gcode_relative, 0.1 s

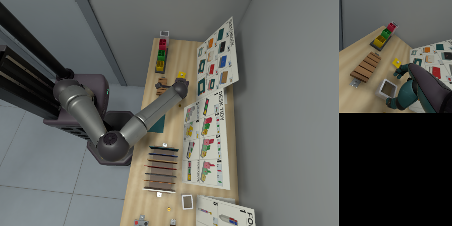R 535 136 73, 0 0 -100, 19 98 0, 63, tips 15 8 124, 23 86 125, 6 86 125, -10 40 66, -21 39 59. Base. Camera 481 -316 881, 1 36 -93, 100 1 1

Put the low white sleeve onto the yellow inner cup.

G91 G1 X0.4 Y0.0 Z-0.6
